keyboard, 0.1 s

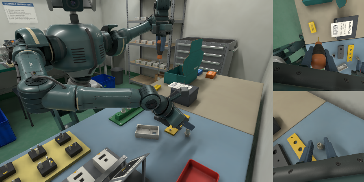R 186 349 441, 73 65 22, 29 0 -96, 30. L 128 142 826, -1 100 -1, 49 0 -87, 29. Base. Camera 413, 0 43 90, 100 1 0

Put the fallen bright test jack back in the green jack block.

R> k1 j4 L> x29
